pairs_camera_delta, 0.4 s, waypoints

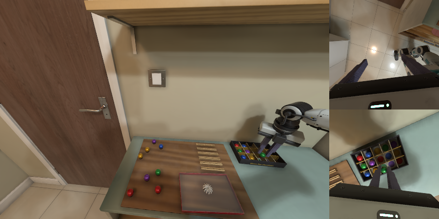R 497 214 550, 9 80 59, 80 30 -52, 21. L -445 313 127, 0 87 50, 93 -18 31, 128. Base. Head -21 30. Camera 530, 0 -87 -50

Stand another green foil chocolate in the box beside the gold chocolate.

R: position x=+0 y=+17 z=+11 grip=-2 | L: position x=+0 y=+0 z=+0 | base forward=+0 left=+0 turn_left=+0.0 | head pan=+0.1 tilt=+0.1
